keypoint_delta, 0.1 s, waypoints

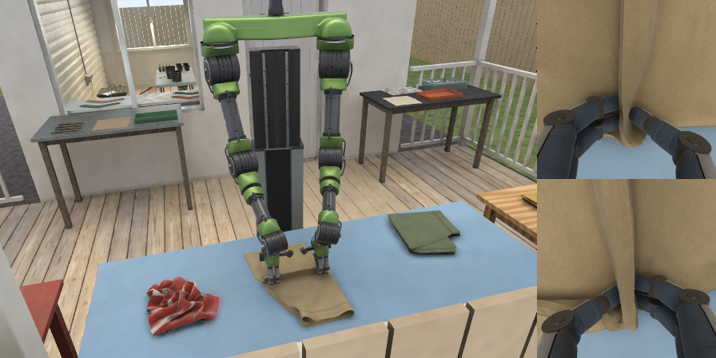R -24 1039 1175, 0 100 0, 24 0 -97, 5, tips 0 -10 142, 12 12 144, -12 12 145. L 168 1038 1223, 0 100 0, -23 0 97, 6, tips 0 11 143, 12 -12 145, -12 -12 145. Base. Camera 1857, -2 45 89, 100 4 0

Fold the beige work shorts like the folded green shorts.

R499503502500501502502500494t500498501i500501501m500500501 L500502501499501504502501495t500503502i500499501m500498501 B500500500
